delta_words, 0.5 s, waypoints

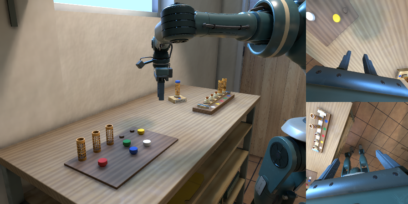R 661 16 1157, 0 100 0, 100 0 9, 110. L 32 261 941, 1 100 2, -8 -1 100, 36. Base. Camera 392, 0 29 96, 100 0 0

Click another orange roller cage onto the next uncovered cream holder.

R right 0 L left 140 down 10 near 143 ccw 4 tipleft 1 B500500500
